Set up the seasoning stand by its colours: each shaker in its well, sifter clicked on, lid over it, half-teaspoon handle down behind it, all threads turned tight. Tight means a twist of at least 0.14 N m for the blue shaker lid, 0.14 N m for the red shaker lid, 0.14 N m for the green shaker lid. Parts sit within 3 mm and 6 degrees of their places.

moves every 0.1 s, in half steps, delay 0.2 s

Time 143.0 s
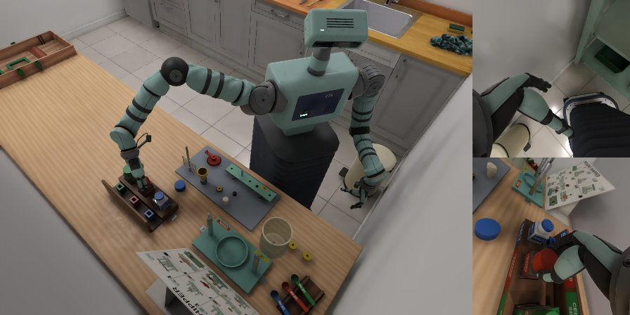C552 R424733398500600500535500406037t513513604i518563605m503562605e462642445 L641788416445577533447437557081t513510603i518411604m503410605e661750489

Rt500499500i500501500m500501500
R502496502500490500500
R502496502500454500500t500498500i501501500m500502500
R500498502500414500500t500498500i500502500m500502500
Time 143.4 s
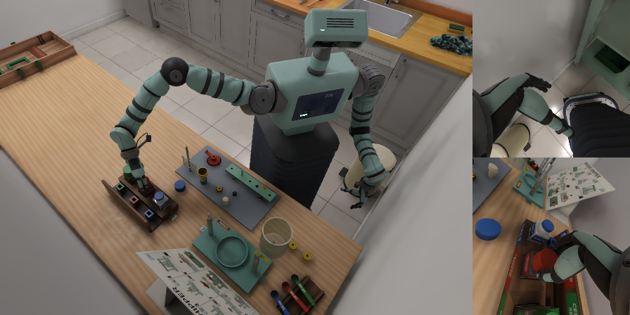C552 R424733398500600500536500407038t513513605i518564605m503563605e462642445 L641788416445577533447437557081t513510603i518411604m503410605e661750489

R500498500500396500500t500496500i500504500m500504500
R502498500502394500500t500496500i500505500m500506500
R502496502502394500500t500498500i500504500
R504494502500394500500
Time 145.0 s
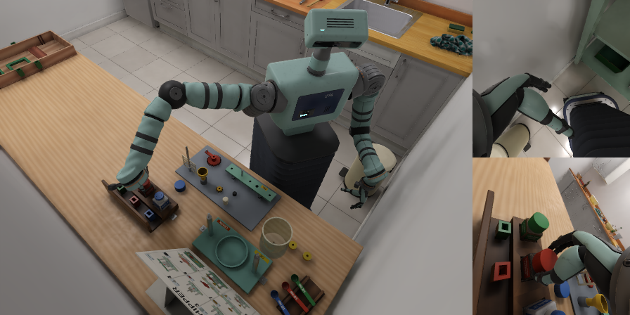C552 R424733398500600500479500598050t513508605i518570605m503570605e460652431 L642788416445577533447437557081t513510603i518411604m503410605e661750489

hold
hold
Rt500503500i500497500m500497500
R502494502500502500500t500509500i500491500m500492500
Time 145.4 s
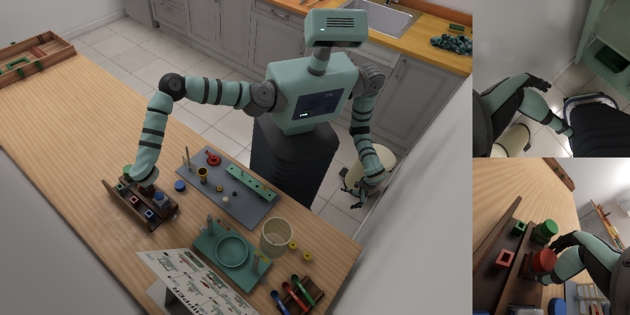C552 R424733398500600500453500588050t513508605i518570605m503570605e460650436 L641788417445577533447437557081t513510603i518411604m503410605e661750489

R502494502500504500500t500503500i499498500m500499500
Rt500513498i499492499m500496499
R502498504500502500500t500499500i499500500m500497500
R502498504500510500500m500495500
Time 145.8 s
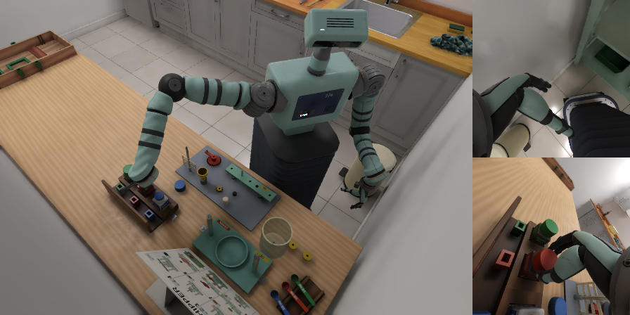C552 R424733398500600500454500589041t513513605i518566605m503566605e460650435 L642788416445577533447437557081t513510603i518411604m503410605e661750489

R500496504498548500500t500501500i500499500m501500500
R500498502498588500500t501516497i500491498m500498499
R502498500500604500500t502529493i500484497m500495499
R502498502500608500500t504532490i500480495m500491497
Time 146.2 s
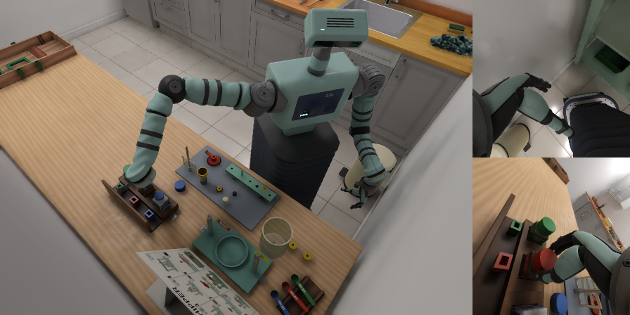C552 R424733399500600500470500595041t513512605i517566605m503564605e460651433 L642788417445577533447437557081t513510603i518411604m503410605e661750489

R500498504500608500500
R500498504500608500500t504530490i499478494m501490497
R502498504500606502500
R502498506500606502500t505530490i498478495
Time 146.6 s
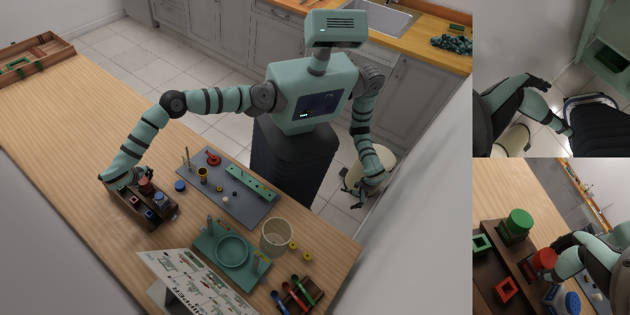C552 R424733398500600500549500587035t512516604i519565605m503563604e461658423 L641788416445577533447437557081t513510603i518411604m503410605e661750489

R502498506498608500500
R500498506498608500500
R502498506500608500500
R502498506500608500500
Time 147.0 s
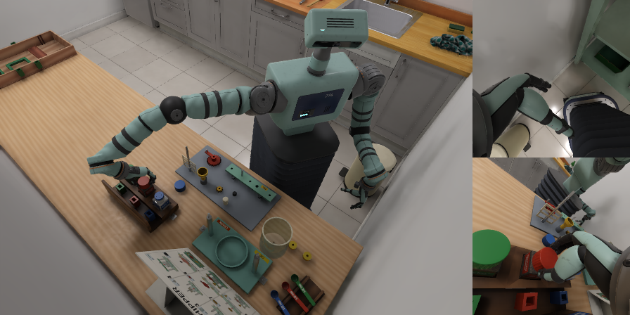C552 R424733398499600500597501524035t512516604i518565605m504563604e460662424 L641788416445577533447437557081t513510603i518411604m503410605e661750489

R502498504498608500500
R504498504498606500500e505440568
R506498504500590500500
R506498506500568500500
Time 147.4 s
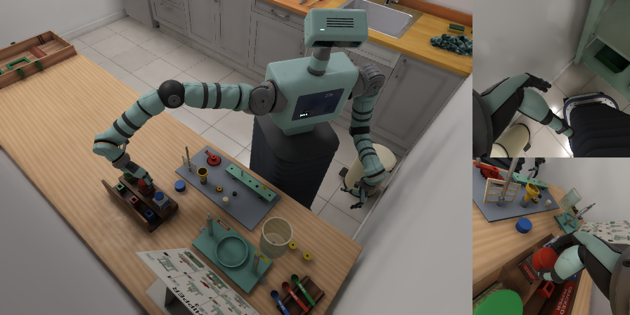C552 R424733398500600500584500446035t513516604i517565605m503563604e459652433 L641788417445577533447437557081t513510603i518411604m503410605e661750489

R506498506500550500500
R506498504500536500500
R506498504500520502500t509530490
hold
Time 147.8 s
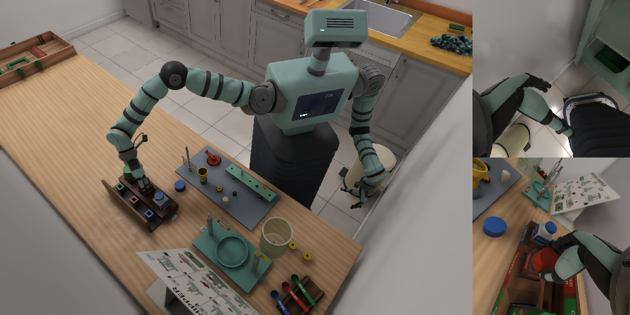C552 R424733398500600500543500410036t509516604i518565605m504563605e461644444 L642788417445577533447437557081t513510603i518411604m503410605e661750489

Rt512531490
hold
R504498504500504500500t513531489
R504498504500516500500
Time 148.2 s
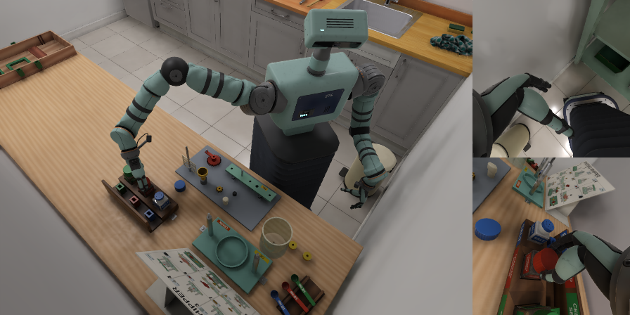C552 R424733398500600500536500407035t507516604i518565605m504564605e462642446 L641788416445577533447437557081t513510603i518411604m503410605e661750489

R504498504500526500500t514531489
R506498504500520500500
hold
R502498502502504500500t514531489m499488497
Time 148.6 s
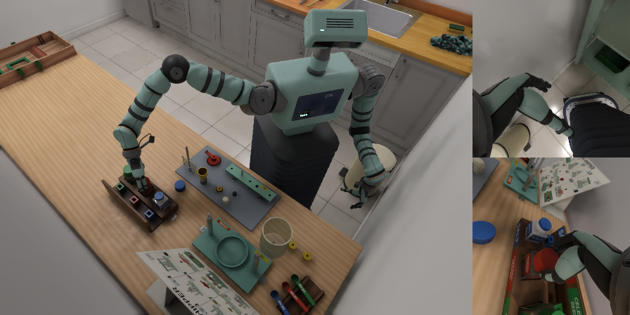C552 R425733398500600500524500403036t509516604i518565605m504564605e462641447 L641788416445577533447437557081t513510603i518411604m503410605e661750489

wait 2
Rt511524493i498484496m500491498
Rt504508499i499494499m500497499
R502498502500502498500t499500500i500501500m501500500
R502496502t500499500i500501500m501501500
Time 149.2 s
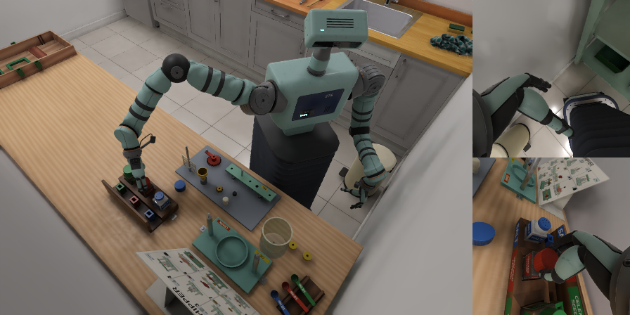C552 R425733398500600500523500403036t510516604i518565605m503564605e462640447 L641788416445577533447437557081t513510603i518411604m503410605e661750489

R502490502t500499500i500502500m500502500
R502484502t501498500i500502500m500503500
R500480502t501494500i500506500m500506500
R502478502t503488500i500511500m500511500
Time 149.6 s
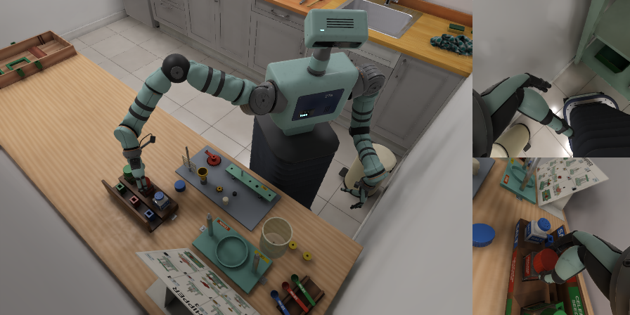C552 R425733398501600500522500403040t509514604i518566605m504566605e463640447 L641788416445577533447437557081t513510603i518411604m503410605e661750489

R502478502500492500500t503486500i500514500m500514500
R502480502500484500500i500509500m500510500
R502480502500476500500t501495500i500503500m500503500
R504480502500470500500t501498500
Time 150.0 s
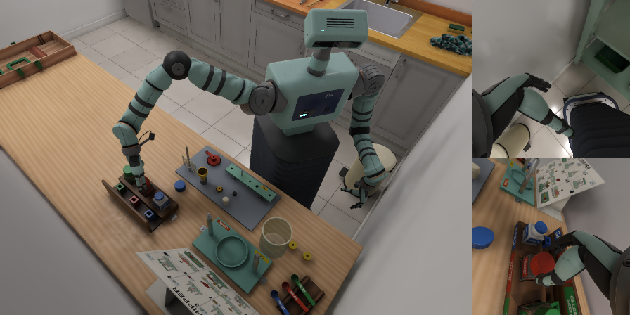C552 R425729399501600500524500403060t511504604i518577606m504576605e464638448 L642788417445577533447437557081t513510603i518411604m503410605e661750489

R504480502500466500500t501500500m500499500
R506480502500464500500
R508482502500464500500
R510484504500462500500
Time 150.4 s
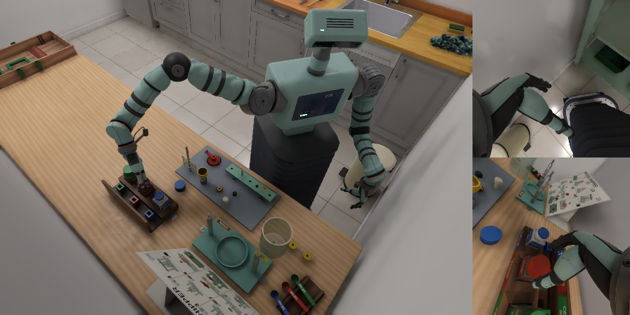C552 R425725399501600501545500411069t512499604i518580606m504580605e463639447 L641788416445577533447437557081t513510603i518411604m503410605e661750489

R512484506500462500500
R514486506500464500500
R516490506500464500500
R516492506500464500500
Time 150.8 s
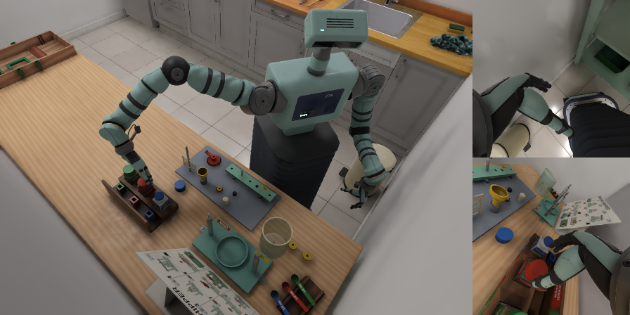C552 R427722399500600501568500427068t513499604i518580606m504580605e462641444 L641788416445577533447437557081t513510603i518411604m503410605e661750489

R516494506500464500500
R518496506500462500500
R518498506500462500500
R518498506500464500500
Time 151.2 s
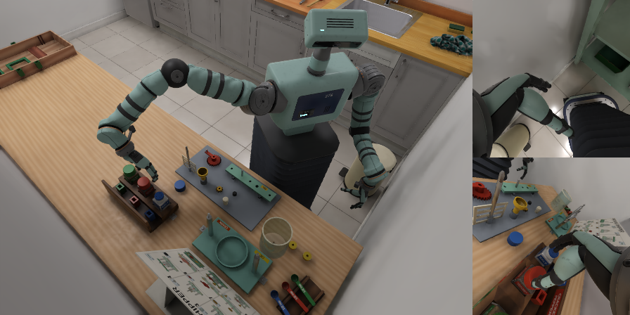C552 R430721400500600501586501449068t513499604i518580606m504580605e462642442 L641788416445577533447437557081t513510603i518411604m503410605e661750489

R518498506500464498500
R518500508500464498500
R518502506500462500500
R518502506500462500500
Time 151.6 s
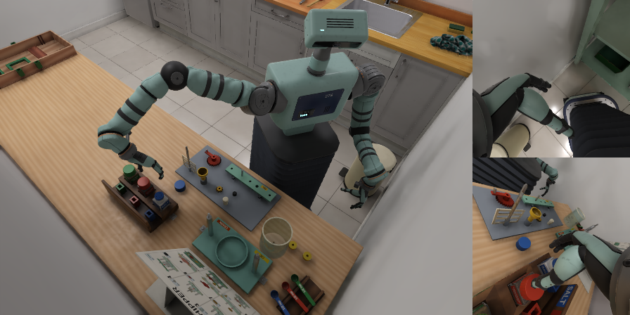C552 R434721401500600501597500475068t513499604i518580606m504580605e462643441 L641788416445577533447437557081t513510603i518411604m503410605e661750489

R516502506500464500500e496508498
R516502508500464500500
R518502508500464500500
R518502506500462500500
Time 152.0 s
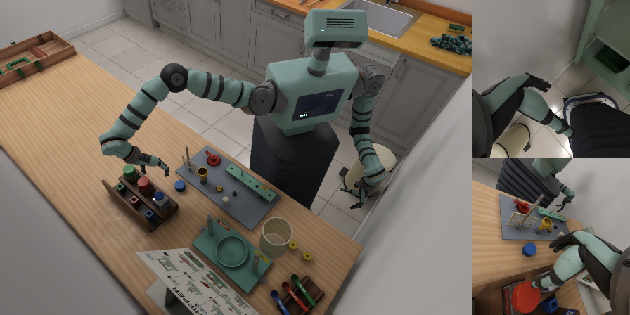C552 R437722402500600500600500503068t513499604i518580606m504580605e461644440 L641788416445577533447437557081t513510603i518411604m503410605e661750489

R516502506500462500500
R516504506500464500500
R516504506500464500500
R516504506500464500500
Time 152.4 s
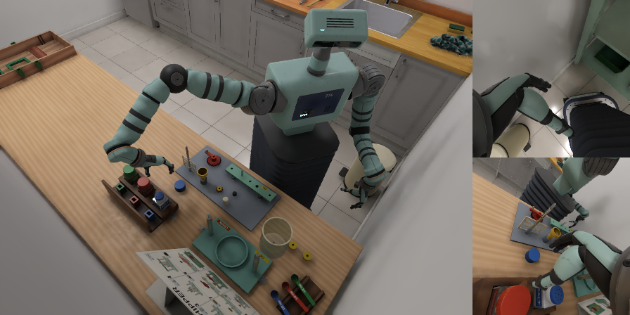C552 R440724403500600500595500532068t513499604i518580606m504580605e461644439 L641788416445577533447437557081t513510603i518411604m503410605e661750489

R516504506500464500500
R516504508500462500500
R516504508500462500500
R516504506500464500500
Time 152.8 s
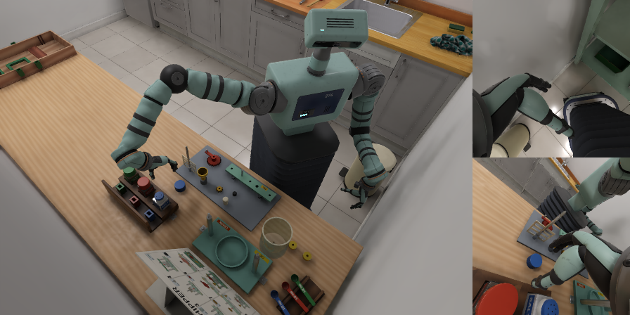C552 R444725404500600500582500557068t513499604i518580606m504580605e462644438 L641788416445577533447437557081t513510603i518411604m503410605e661750489

R516504506500464500500
R516506506500464500500
R514506506500464500500
R514506506500462500500
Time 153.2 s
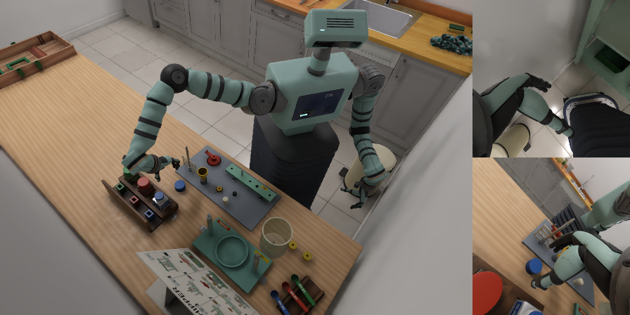C552 R447727405500600500563500578068t513499604i518580606m504580605e462643438 L641788416445577533447437557081t513510603i518411604m503410605e661750489

R514506506500462500500
R514506506500464500500
R514508506500464500500
R514508506500464500500
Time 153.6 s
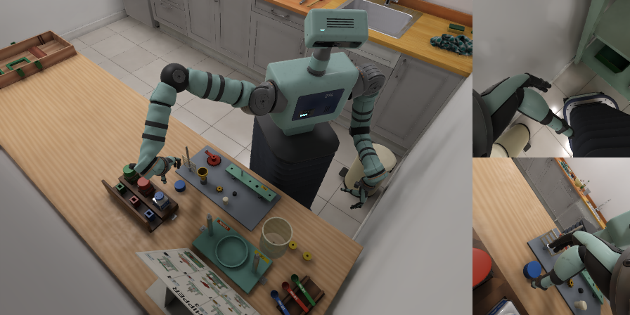C552 R450729406500600500538500592068t513499604i518580606m504580605e462642438 L641788416445577533447437557081t513510603i518411604m503410605e661750489

R512510506500464500500
R510510504498464500500
R510510506500464500500e498504504
R510510506500462500500
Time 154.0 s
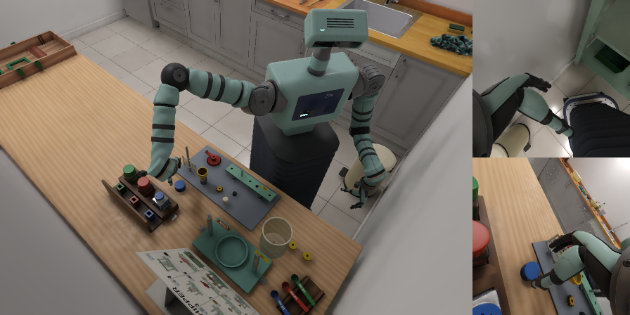C552 R452732407499600500511500599068t513499604i518580606m504580605e463642437 L642788416445577533447437557081t513510603i518411604m503410605e661750489

R508512504500462500500
R506512504500464500500
R506512504500464500500
R506514502500464500500
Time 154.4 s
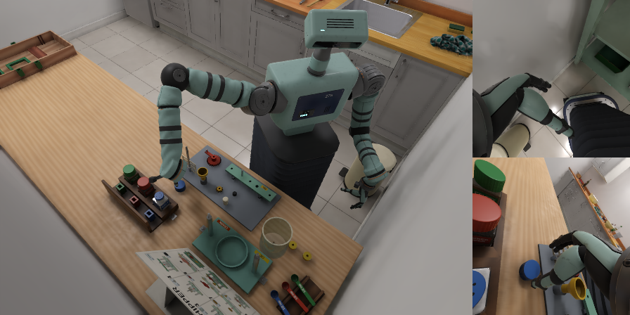C552 R454735408499600500482500598068t513499604i518580606m504580605e463642438 L641788416445577533447437557081t513510603i518411604m503410605e661750489

R504514502500464500500
R502514502500468500500
R502512504500474500500
R502512504498480500500
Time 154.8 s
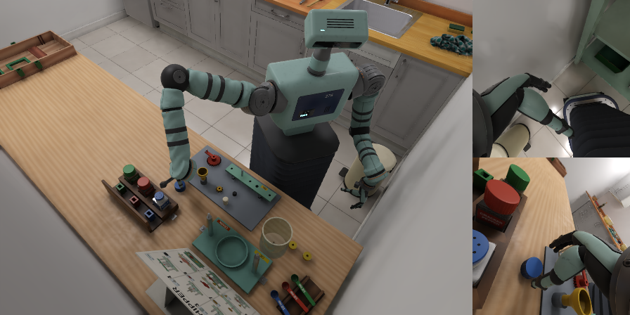C552 R455739408500600500456500590068t513499604i518580606m504580605e463643437 L641788416445577533447437557081t513510603i518411604m503410605e661750489

R502508502498490500500
R502504502500496500500
hold
hold
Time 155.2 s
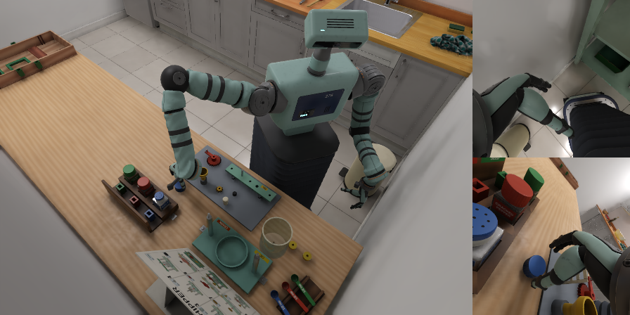C552 R455742408500600500443500582068t513499604i518580606m504580605e462643436 L641788416445577533447437557081t513510603i518411604m503410605e661750489

hold
R502514502t500501500i499498500
R502530502t500509501i499495501m500497500
R502534502t500503500i500499500m500498500
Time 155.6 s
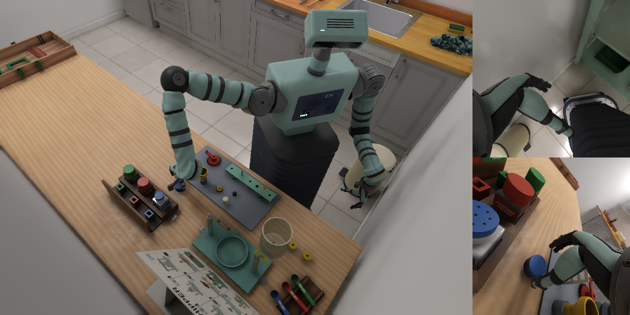C552 R455743408500600500443500582068t513499604i518580606m504580605e462644436 L641788416445577533447437557081t513510603i518411604m503410605e661750489

R502530502t500506500i500498500m500498500
R502522502t501516499i500490500m500494500
R502510504t500499500i500499500m500498500
R502502504
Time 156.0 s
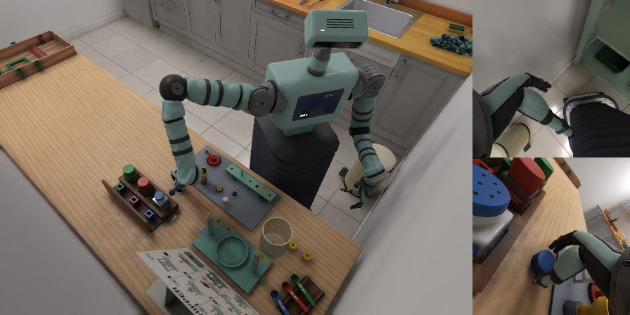C552 R455751408500600500443500582060t513505605i518577606m504578605e461649432 L641788416445577533447437557081t513510603i518411604m503410605e661750489

Ri500505499
Rm500501500
hold
Rt500502500i500498500m500497500
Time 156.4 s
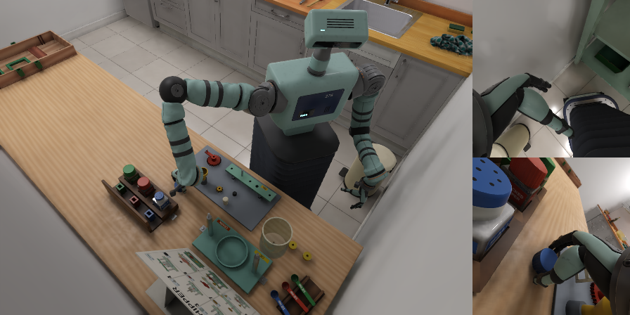C552 R455752408500600500443500582059t513504605i518576606m504575605e461650431 L642788416445577533447437557081t513510603i518411604m503410605e661750489

Rt500507500i500492500m500491500
R500496502500502500500t500511500i500487500m500488500
Rt500511500i500488500m500488500
Rt500509500i500495500m500495500
Rt500498500
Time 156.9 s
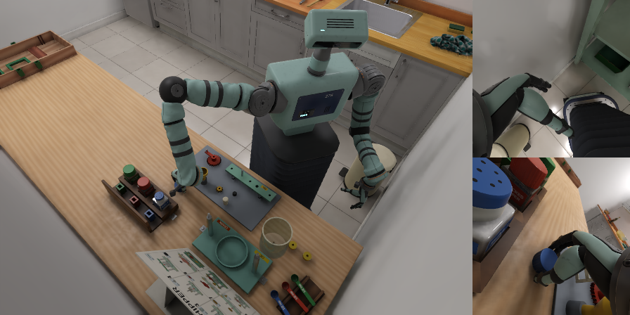C552 R455752408500600500443500582048t513509605i518569605m504569605e461650431 L641788416445577533447437557081t513510603i518411604m503410605e661750489

Rt500505499i500496499m500499499
Rt501512498i500490499m500496499
R502496502t501519496i500488498m500495498
R502488502m500495499
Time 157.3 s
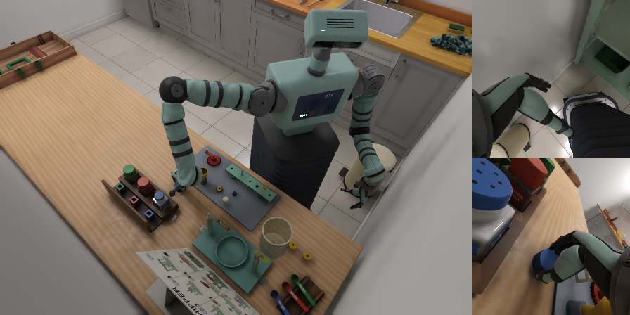C552 R455752408500600500443500582039t513512605i518564605m504564605e461650431 L642788416445577533447437557081t513510603i518411604m503410605e661750489

R502478502500498500500t501520496i499486497m500492499
R502462502500492500500t502519496
R500448500500486500500
R494430492500478500500
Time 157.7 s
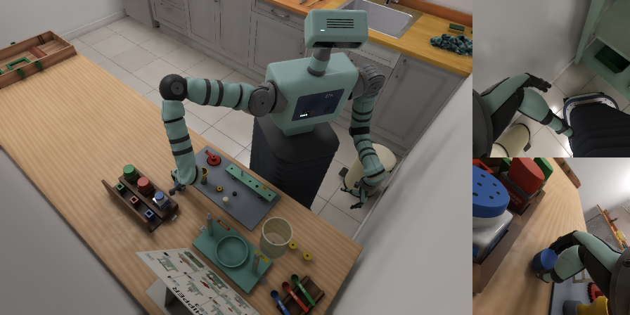C552 R455749408500600500442500582037t512514604i518564605m503563605e461648432 L641788416445577533447437557081t513510603i518411604m503410605e661750489

R490418484500472500500e512458540
R480414464500470500500
R468416446500470500500
R462430436500470500500
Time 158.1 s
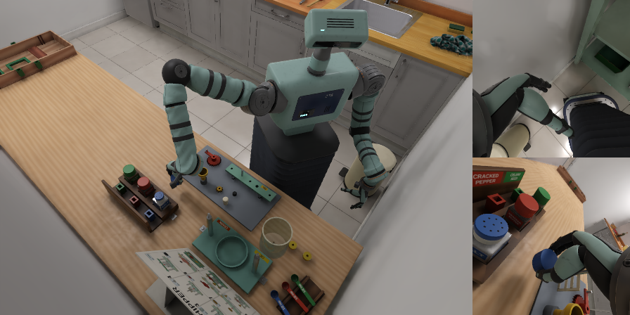C552 R453734404500600500428500570037t513514604i518564605m503562605e464640439 L642788416445577533447437557081t513510603i518411604m503410605e661750489

R461446430500470500500
R464472434500468500500
R472496448498470502500
R484514470498476502500
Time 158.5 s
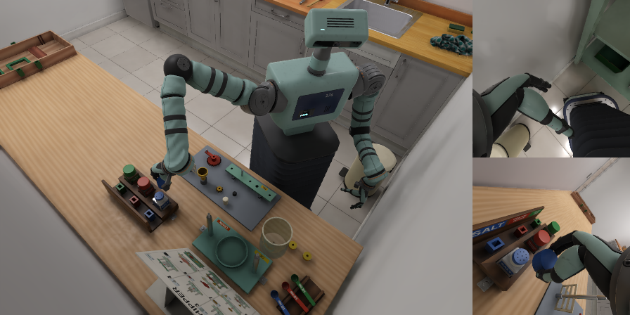C552 R445720390500600501414500552037t513514604i518564605m503562605e465636441 L641788416445577533447437557081t513510603i518411604m503410605e661750489

R494524490498482500500
R500518502498488500500
R502508504
hold
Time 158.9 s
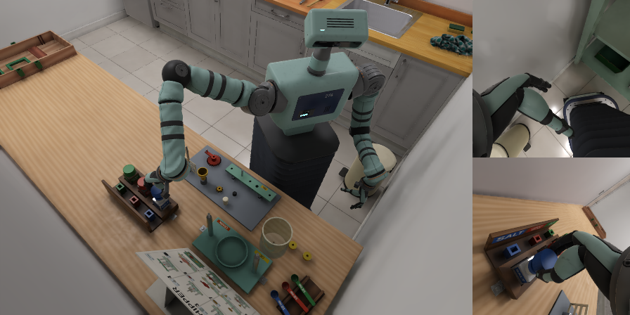C552 R441724384500600500407500537037t513514604i518564605m503562605e464639438 L641788416445577533447437557081t513510603i518411604m503410605e661750489

hold
hold
R500506502
R500514504500498500500
R502514504t500519496
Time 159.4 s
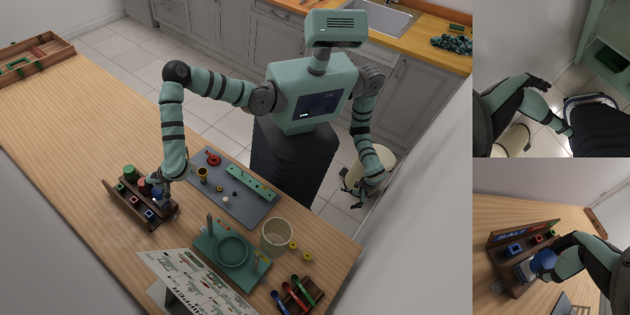C552 R441725384500600500407500536037t513514604i518564605m503562605e464640437 L642788416445577533447437557081t513510603i518411604m503410605e661750489

R502512502500500500500
R502512502
R502512502
R502512502
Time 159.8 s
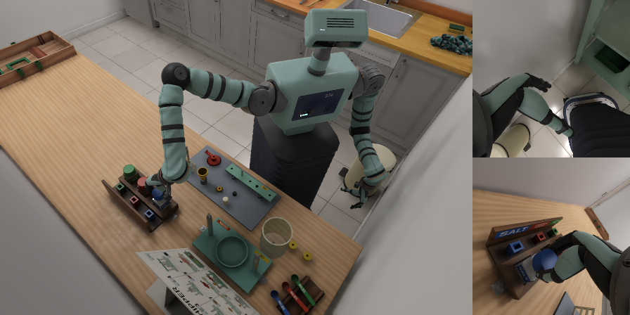C552 R441729384500600500406500535037t513514604i518564605m503562605e463641436 L641788416445577533447437557081t513510603i518411604m503410605e661750489

R500508502
R500504502
R502500504500508500500
R500500504500544500500
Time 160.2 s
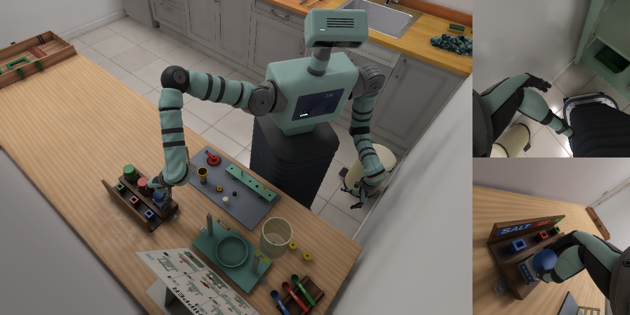C552 R441732384500600500406500535037t512514604i518563605m503562605e463643435 L641788416445577533447437557081t513510603i518411604m503410605e661750489

R500500502500584500500
R502500502500602500500
R502500502500606500500
R502500502500606500500
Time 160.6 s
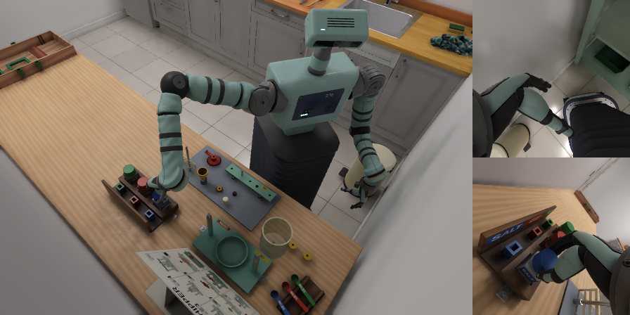C552 R441732384500600500422500563037t512514604i518563605m503562605e462647431 L642788417445577533447437557081t513510603i518411604m503410605e661750489

R504500504500606500500
R504500502500606500500t504520496m501493498
R502498502500606500500
R502498502500604500500
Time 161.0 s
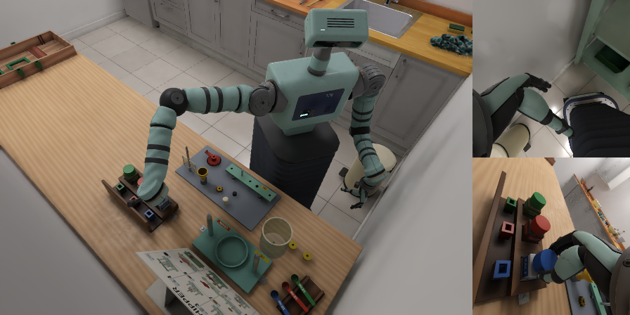C552 R441732384500600500491500600037t511513604i517563605m503562605e461657424 L642788416445577533447437557081t513510603i518411604m503410605e661750489

R502500502498606500500
R502500502498606500500
R500498502500606500500
R500498502500606500500
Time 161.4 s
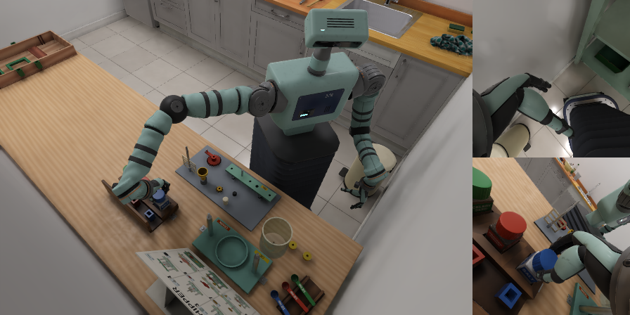C552 R442732384500600500565500576037t512513604i518563605m504562605e461661422 L642788416445577533447437557081t513510603i518411604m503410605e661750489

R500500502498606500500
R500500502498606500500
R500498502500606500500e510444532
R500498502500606500500
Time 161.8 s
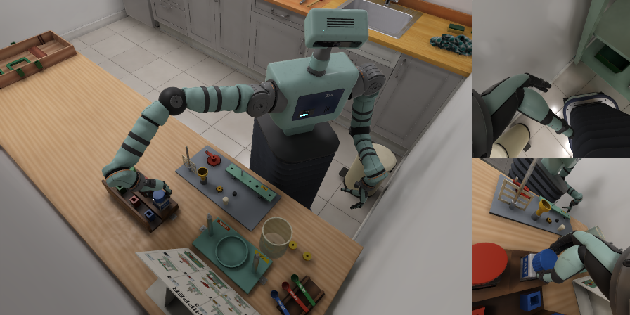C552 R442732383500600500600500507037t512513604i518563605m504562605e460655427 L642788416445577533447437557081t513510603i518411604m503410605e661750489

R500498502498606500500
R500498504500606500500
R500498504500606500500
R500498502500606500500
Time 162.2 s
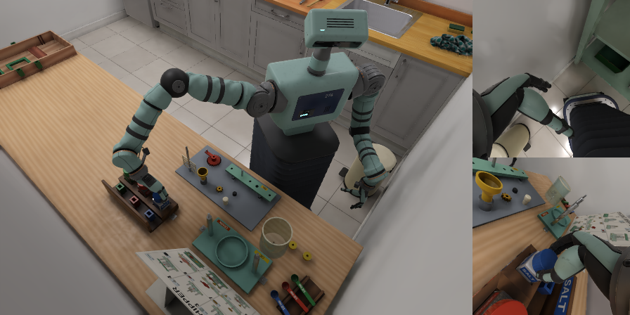C552 R442732383500600500575500434037t513513604i518563605m504562605e463643434 L641788416445577533447437557081t513510603i518411604m503410605e661750489

R500498504500600500500
R502500506500562500500
hold
R502498502500502502500
